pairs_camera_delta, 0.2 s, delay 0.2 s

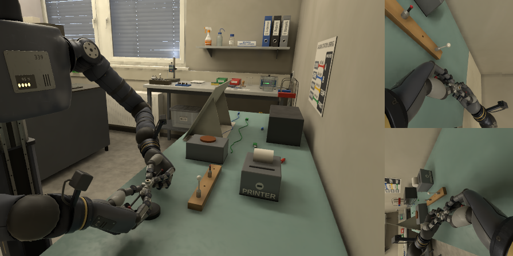R -121 153 563, 27 -27 92, 73 68 -1, 5, tips 15 37 124, 24 57 125, 7 57 125, -10 40 63, -21 39 57. L -103 135 626, -20 28 -94, -82 -57 1, 4, tips 15 -37 124, 24 -55 125, 6 -57 125, -10 -43 56, -22 -42 50. Camera 1244, 2 -96 -29

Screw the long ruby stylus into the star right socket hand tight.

R: position x=+1 y=+0 z=-1 rotation rx=+13.1 ry=-13.2 rz=+46.2 grip=-5 thumb thumb_x=+1 thumb_y=+9 thumb_z=-3 index index_x=-1 index_y=-5 index_z=-2 middle middle_x=-1 middle_y=-6 middle_z=-2 ring ring_x=+0 ring_y=+0 ring_z=-5 little little_x=+1 little_y=+0 little_z=-3 | L: position x=+0 y=+2 z=+1 rotation rx=+0.2 ry=-0.1 rz=+0.1 grip=-4 thumb thumb_x=-1 thumb_y=-13 thumb_z=-4 index index_x=-1 index_y=+6 index_z=-2 middle middle_x=+0 middle_y=+6 middle_z=-2 ring ring_x=+0 ring_y=+0 ring_z=+0 little little_x=+1 little_y=+1 little_z=+1
